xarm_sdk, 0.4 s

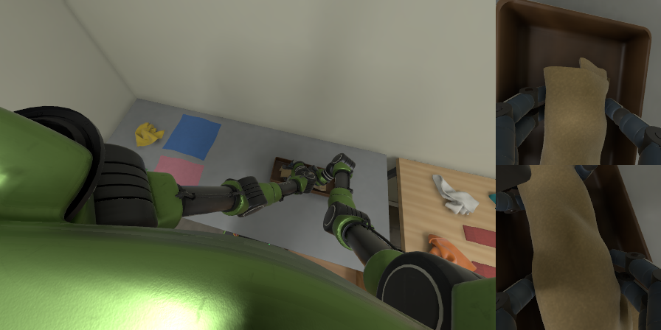R 527 -187 828, 22 39 -90, 97 -18 16, 57, tips 0 -37 145, 12 40 146, -12 34 147. L 524 -84 834, 19 27 -94, 98 3 21, 53, tips 0 36 146, 12 -34 147, -12 -34 147. Base. Head 18 66. Camera 91 17 1783, 39 13 -91, 30 -95 0
right.set_servo_cartesian([527.5, -187.5, 827.9, 169.8, -24.5, 83.5])
right.set_gripper_position(384)
right.move_thumb(0.0, -37.0, 144.9)
right.move_index(11.5, 40.4, 145.7)
right.move_middle(-11.5, 33.6, 146.6)
left.set_servo_cartesian([524.3, -83.8, 834.2, 167.6, -14.7, 95.0])
left.set_gripper_position(357)
left.move_thumb(0.0, 35.7, 145.8)
left.move_index(11.5, -34.2, 147.0)
left.move_middle(-11.5, -34.4, 146.8)
base.move(0.0, 0.0, 0.0)
head.move(17.8, 65.6)

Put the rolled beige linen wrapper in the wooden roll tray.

right.set_servo_cartesian([526.3, -188.0, 825.8, 169.8, -24.5, 83.5])
right.set_gripper_position(206)
right.move_thumb(0.0, -18.7, 141.3)
right.move_index(11.5, 25.0, 144.9)
right.move_middle(-11.5, 19.4, 143.5)
left.set_servo_cartesian([525.8, -83.9, 832.8, 167.7, -14.7, 95.0])
left.set_gripper_position(364)
left.move_thumb(0.0, 35.7, 145.9)
left.move_index(11.5, -34.1, 146.9)
left.move_middle(-11.5, -34.4, 146.5)
base.move(0.0, -0.1, 0.0)
